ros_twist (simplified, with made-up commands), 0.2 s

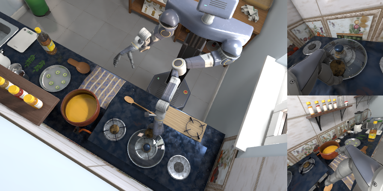R 426 -338 334, 70 31 -64, 45 -89 6, 96, tips 15 -12 123, 21 106 124, 4 106 125, -13 107 122, -28 104 102. L 699 14 153, 26 -27 -93, -73 -68 -1, 40, tips 15 -9 124, 15 -84 126, 6 -45 62, -11 -43 56, -22 -42 51. Base. Camera 929 -11 1386, -34 -11 -93, -47 88 7

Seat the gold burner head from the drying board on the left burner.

right_twist: {linear: {x: 0.002, y: 0.000, z: -0.001}, angular: {x: 0.00, y: 0.00, z: 0.00}}
right_gripper: {position: 0.096}
right_thumb: {thumb_x: 0.000, thumb_y: 0.000, thumb_z: 0.000}
right_index: {index_x: 0.000, index_y: 0.000, index_z: 0.000}
right_middle: {middle_x: 0.000, middle_y: 0.000, middle_z: 0.000}
right_ring: {ring_x: 0.000, ring_y: 0.000, ring_z: 0.000}
right_little: {little_x: 0.000, little_y: 0.000, little_z: 0.000}
left_twist: {linear: {x: 0.002, y: 0.000, z: -0.001}, angular: {x: 0.00, y: 0.00, z: 0.00}}
left_gripper: {position: 0.025}
left_thumb: {thumb_x: 0.000, thumb_y: 0.000, thumb_z: 0.000}
left_index: {index_x: 0.000, index_y: 0.000, index_z: 0.000}
left_middle: {middle_x: 0.000, middle_y: 0.000, middle_z: 0.000}
left_ring: {ring_x: 0.000, ring_y: 0.000, ring_z: 0.000}
left_little: {little_x: 0.000, little_y: 0.000, little_z: 0.000}
cmd_vel: {linear: {x: 0.018, y: 0.000}, angular: {z: -0.01}}
